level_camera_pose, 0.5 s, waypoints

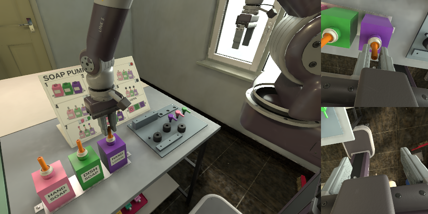R 378 157 783, 1 100 0, 73 -1 68, 94. L -151 356 398, 0 100 -1, 74 1 68, 20. Base. Camera 519, 3 55 83, 100 -5 0
R595539446501600500573499568094 L462589349500600499574501568020 B500500500

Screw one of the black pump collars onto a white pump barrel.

R595539446500600500573500568094 L463589349500600499574501568020
